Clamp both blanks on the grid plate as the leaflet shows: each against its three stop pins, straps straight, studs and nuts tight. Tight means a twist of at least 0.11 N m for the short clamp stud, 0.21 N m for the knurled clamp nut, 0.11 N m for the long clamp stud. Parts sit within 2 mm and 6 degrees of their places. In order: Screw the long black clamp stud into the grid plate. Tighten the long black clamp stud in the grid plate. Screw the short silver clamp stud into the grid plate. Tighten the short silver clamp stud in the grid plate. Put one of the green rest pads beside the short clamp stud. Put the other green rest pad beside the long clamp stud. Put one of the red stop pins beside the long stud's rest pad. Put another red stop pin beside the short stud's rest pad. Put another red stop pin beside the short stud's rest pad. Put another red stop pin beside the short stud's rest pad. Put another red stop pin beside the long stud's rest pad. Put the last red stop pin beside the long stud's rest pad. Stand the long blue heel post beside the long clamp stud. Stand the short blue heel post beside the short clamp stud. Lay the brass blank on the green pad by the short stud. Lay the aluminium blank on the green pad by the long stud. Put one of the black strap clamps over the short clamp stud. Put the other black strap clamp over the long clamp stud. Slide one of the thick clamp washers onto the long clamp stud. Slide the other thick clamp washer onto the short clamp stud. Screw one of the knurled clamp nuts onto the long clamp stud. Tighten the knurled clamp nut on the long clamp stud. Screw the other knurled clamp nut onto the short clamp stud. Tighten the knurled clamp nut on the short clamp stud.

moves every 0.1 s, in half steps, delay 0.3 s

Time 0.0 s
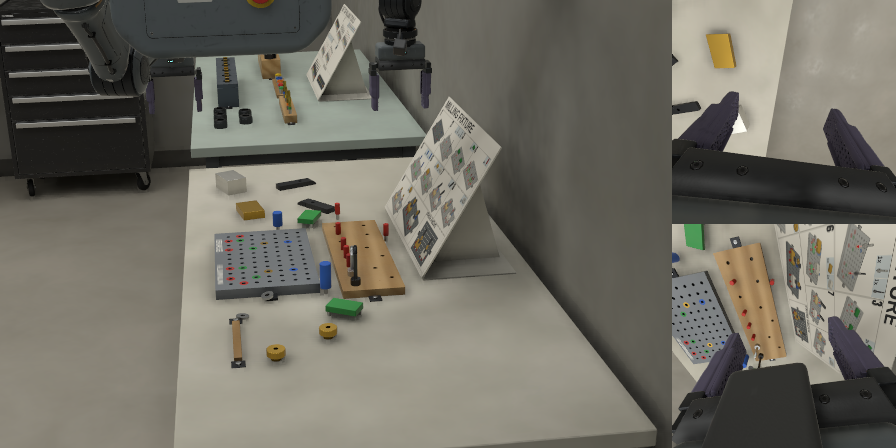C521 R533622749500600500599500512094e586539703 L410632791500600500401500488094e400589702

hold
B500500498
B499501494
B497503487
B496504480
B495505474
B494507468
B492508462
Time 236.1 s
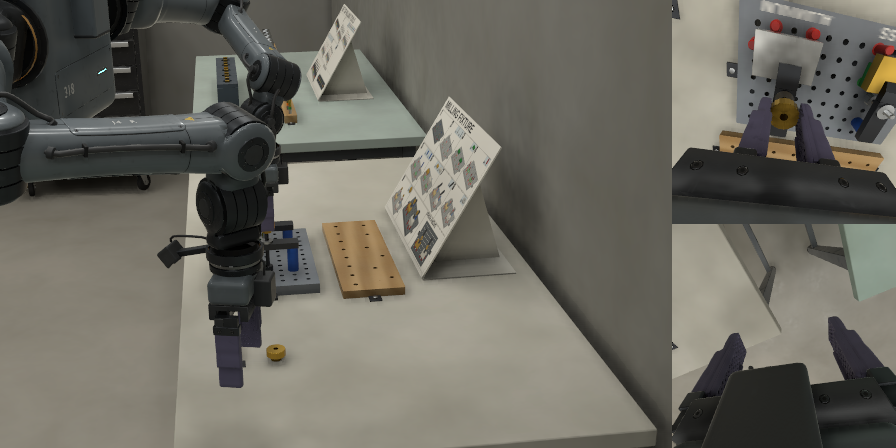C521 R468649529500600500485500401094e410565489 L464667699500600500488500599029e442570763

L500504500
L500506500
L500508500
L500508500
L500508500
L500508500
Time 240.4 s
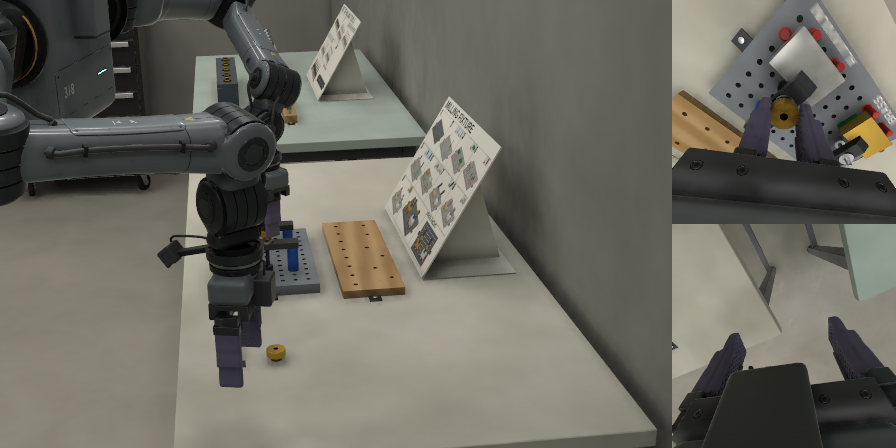C521 R468649529500600500485500401094e410565489 L464671699500600500433500574029e445567762

hold
hold
hold
hold
L501500498500492500500
L501500498500452500500e502498501
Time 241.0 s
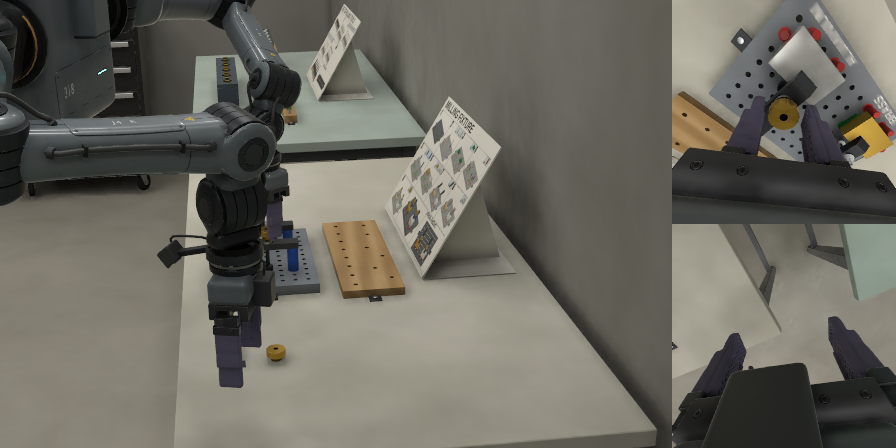C521 R468649529500600500485500401094e410566489 L464671699500600500433500574042e445568762

L502502501500410500500
L502502501500392500500
L500500500500388500500
L500500500500388500500e500498500
L500500500500388500500
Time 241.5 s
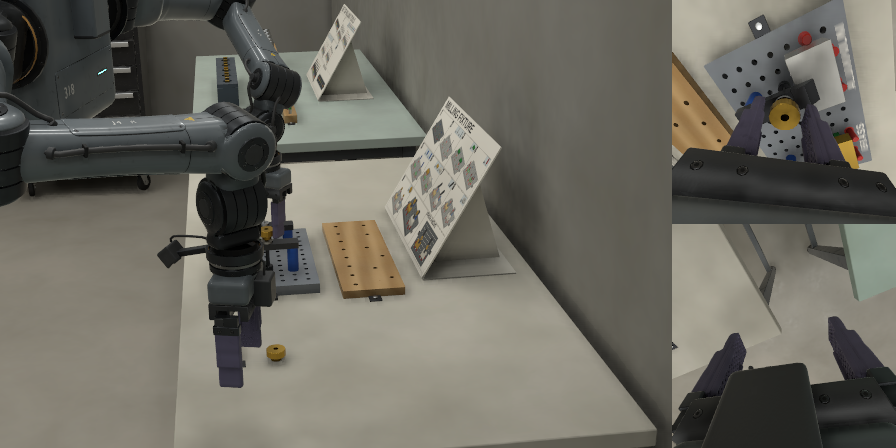C521 R468649529500600500485500401094e410566489 L465671699500600500401500515042e445568762

L500500500500388500500
L499502502500390500500
L500502500500390500500
L500500500500388500500
L500500500500388500500e503498499
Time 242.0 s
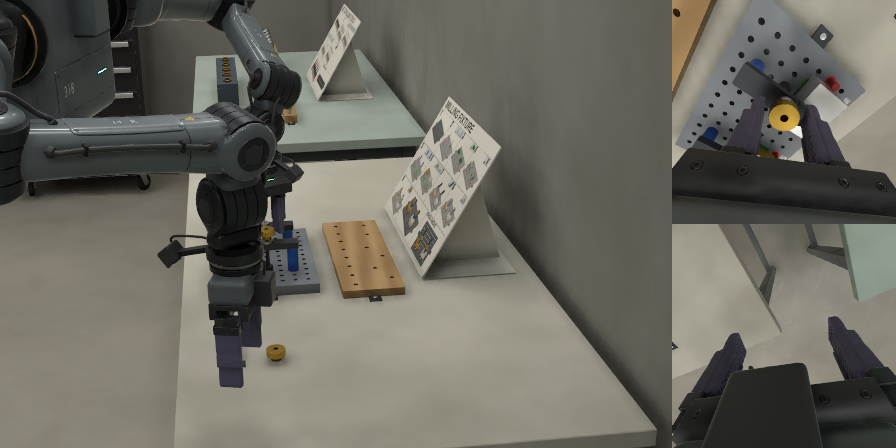C521 R468649529500600500485500401094e410565489 L464671699500600500431500428042e444569762

L500500500500388500500
L500500500500388500500
L498502499499388502500
L500502500499388502500
L500500500500388500500
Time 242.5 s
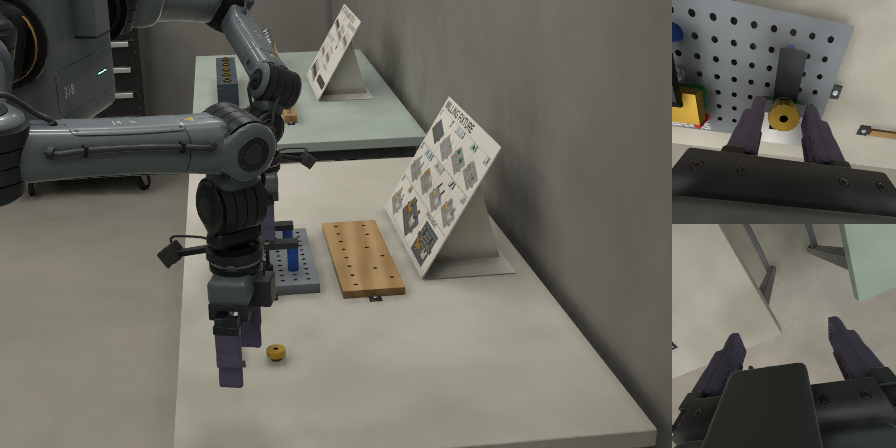C521 R468649529500600500485500401094e410566489 L464671699500600500541500409042e444570762

L500500500500388500500e501498498
L500500500500388500500
L503500499500388500500
L500500500499388502500
L497502501499388502500
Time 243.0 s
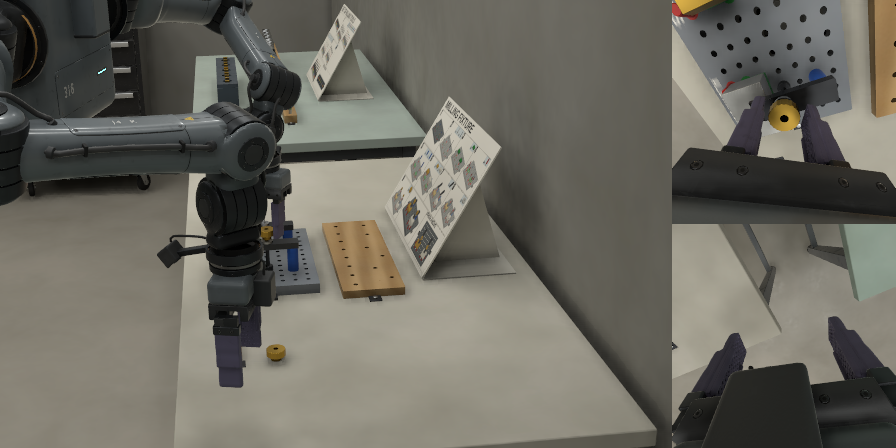C521 R468649529500600500485500401094e410565489 L465671699501600500598499482042e443570763

L500500500500390500500
L500500500500388500500e502500497
L500500500500388500500
L500500500500388500500
L500502500499396502460
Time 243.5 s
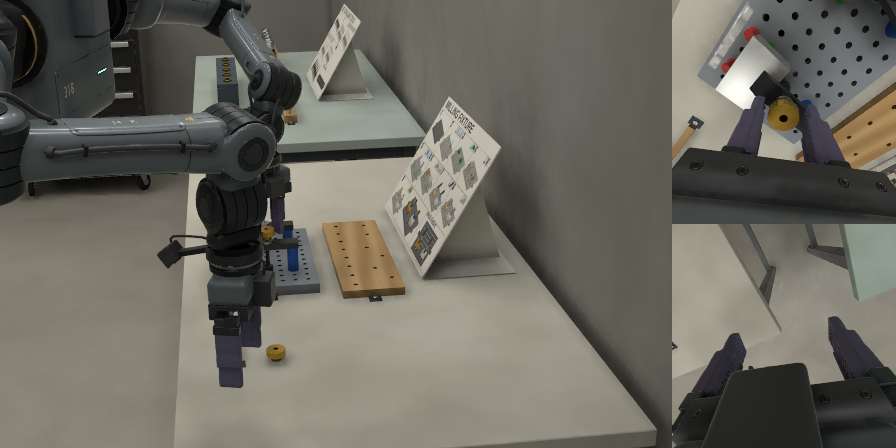C521 R468649529500600500485500401094e410565489 L464672699500600500563500578042e442571763

L500502500499436502460
L500500500500478500460
hold
L500500500500500500464
hold
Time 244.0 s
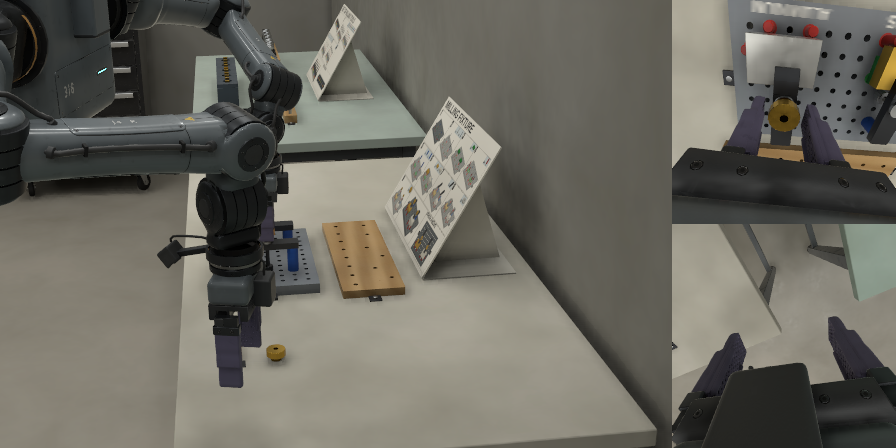C521 R468649529500600500485500401094e410565489 L464672699500600500496500600030e442572763

L500500500500508500500
L500500500500548500500
L500500500500590500500e506494499
L500500500500608500500
L500500500500612500500
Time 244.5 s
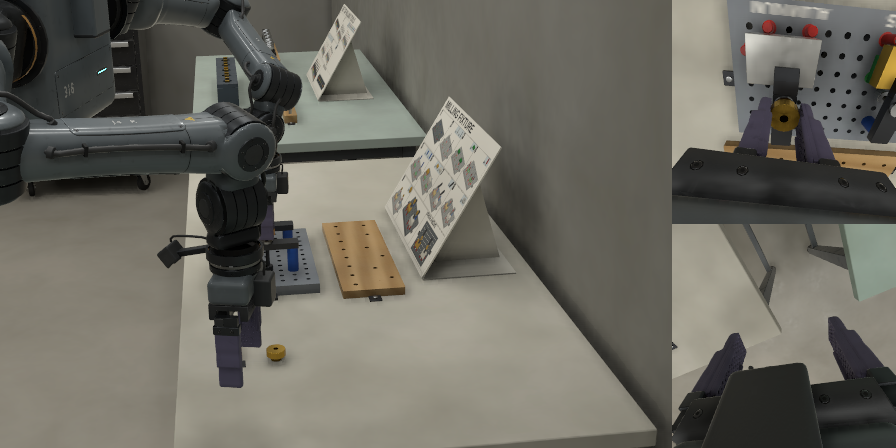C521 R468649529500600500485500401094e410565489 L464672699500600500512500599029e442572763

L500500500500612500500
L500500500501612498500
L500500500501612498500e506492499
L502500501500612500500
L502500501500612500500
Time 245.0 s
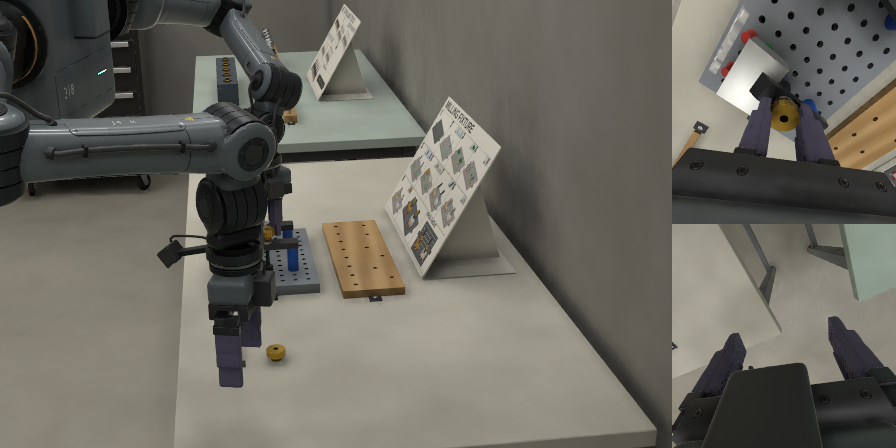C521 R468649529500600500485500401094e410566489 L464672699500600500596500528029e443572763

L502500501501612498500
L502500501499612497500
L502500501498612499500
L502500501500612500500e506492499
L502500501499612497500
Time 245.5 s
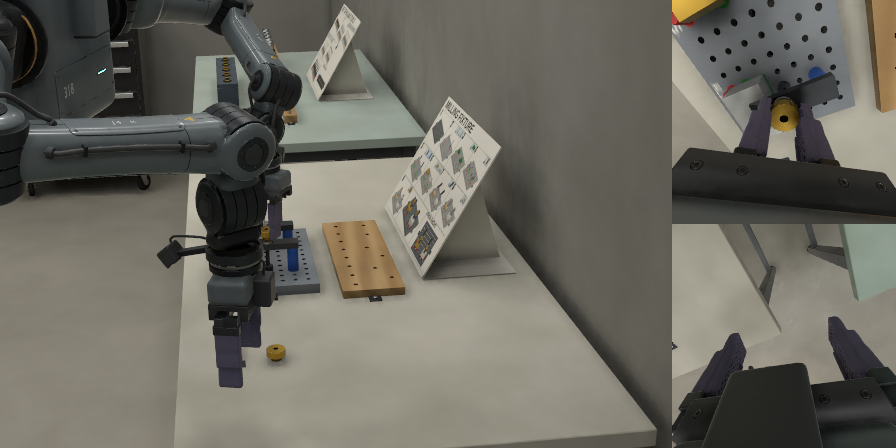C521 R468649529500600500485500401094e410565489 L464672699500600500578500437029e443571762

L503500499498612499500
L503500499500612500500
L503500499498612499500
L503500499498612499500e502492501
L501500498498612499500
